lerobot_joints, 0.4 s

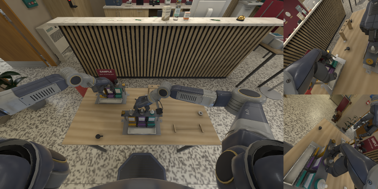R joints 35 75 -102 97 91 -47 -29, 406 0 158, -1 0 -100, 6 100 0, 28, tips 16 24 124, 23 67 125, 6 67 125, -10 43 56, -22 42 51. L joints 66 91 -98 103 87 -45 3, 497 220 244, 0 0 -100, -82 57 0, 41, tips 15 -19 124, 24 -75 126, 6 -75 126, -10 -40 66, -21 -39 59. Torso joints 646. Base. Head 0 52. Camera 109 1 720, 61 0 -79, 0 -100 0
{"right_j1.pos": 34.8, "right_j2.pos": 74.9, "right_j3.pos": -102.3, "right_j4.pos": 97.3, "right_j5.pos": 90.7, "right_j6.pos": -46.6, "right_j7.pos": -29.4, "right_grip.pos": 29, "right_thumb_x.pos": 15.7, "right_thumb_y.pos": 24.2, "right_thumb_z.pos": 124.1, "right_index_x.pos": 23.4, "right_index_y.pos": 66.7, "right_index_z.pos": 125.0, "right_middle_x.pos": 6.0, "right_middle_y.pos": 67.1, "right_middle_z.pos": 124.8, "right_ring_x.pos": -10.3, "right_ring_y.pos": 42.6, "right_ring_z.pos": 56.2, "right_little_x.pos": -21.8, "right_little_y.pos": 41.9, "right_little_z.pos": 51.0, "left_j1.pos": 66.0, "left_j2.pos": 90.8, "left_j3.pos": -98.0, "left_j4.pos": 103.0, "left_j5.pos": 87.1, "left_j6.pos": -44.8, "left_j7.pos": 3.0, "left_grip.pos": 42, "left_thumb_x.pos": 15.2, "left_thumb_y.pos": -19.1, "left_thumb_z.pos": 124.3, "left_index_x.pos": 23.8, "left_index_y.pos": -74.6, "left_index_z.pos": 125.5, "left_middle_x.pos": 5.8, "left_middle_y.pos": -75.0, "left_middle_z.pos": 125.6, "left_ring_x.pos": -9.9, "left_ring_y.pos": -39.9, "left_ring_z.pos": 65.9, "left_little_x.pos": -21.0, "left_little_y.pos": -38.8, "left_little_z.pos": 59.3, "t1.pos": 645.9, "forward.pos": 0.0, "left.pos": 0.0, "turn_left.pos": 0.0, "pan.pos": 0.1, "tilt.pos": 52.0}

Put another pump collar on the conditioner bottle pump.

{"right_j1.pos": 37.0, "right_j2.pos": 69.4, "right_j3.pos": -103.8, "right_j4.pos": 110.1, "right_j5.pos": 47.7, "right_j6.pos": -52.0, "right_j7.pos": 31.1, "right_grip.pos": 13, "right_thumb_x.pos": 18.6, "right_thumb_y.pos": 47.6, "right_thumb_z.pos": 117.2, "right_index_x.pos": 21.5, "right_index_y.pos": 53.6, "right_index_z.pos": 121.0, "right_middle_x.pos": 5.8, "right_middle_y.pos": 56.5, "right_middle_z.pos": 120.4, "right_ring_x.pos": -10.5, "right_ring_y.pos": 42.5, "right_ring_z.pos": 56.0, "right_little_x.pos": -21.2, "right_little_y.pos": 41.2, "right_little_z.pos": 51.2, "left_j1.pos": 65.9, "left_j2.pos": 90.8, "left_j3.pos": -98.0, "left_j4.pos": 103.0, "left_j5.pos": 87.0, "left_j6.pos": -44.8, "left_j7.pos": 3.1, "left_grip.pos": 43, "left_thumb_x.pos": 15.7, "left_thumb_y.pos": -18.3, "left_thumb_z.pos": 124.4, "left_index_x.pos": 23.8, "left_index_y.pos": -74.5, "left_index_z.pos": 125.5, "left_middle_x.pos": 5.8, "left_middle_y.pos": -74.9, "left_middle_z.pos": 125.7, "left_ring_x.pos": -10.0, "left_ring_y.pos": -40.5, "left_ring_z.pos": 65.3, "left_little_x.pos": -20.7, "left_little_y.pos": -38.8, "left_little_z.pos": 59.3, "t1.pos": 645.9, "forward.pos": -0.1, "left.pos": 0.0, "turn_left.pos": 0.0, "pan.pos": 0.0, "tilt.pos": 52.0}
